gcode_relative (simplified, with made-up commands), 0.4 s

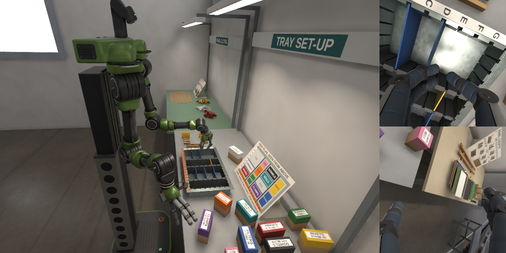R 299 -546 1135, 42 -65 -63, 35 -53 77, 126, tips 0 -75 146, 12 74 147, -12 74 147. L 527 187 969, -7 -2 -100, 95 32 -7, 11, tips 0 15 145, 12 -14 147, -12 -14 146. Base. Camera 257 -1029 1791, 10 89 -45, 99 -10 2

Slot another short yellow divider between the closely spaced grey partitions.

T2 G91 G1 X-27.6 Y86.7 Z-1.5 A0.6 B-0.6 C15.8 S12.8
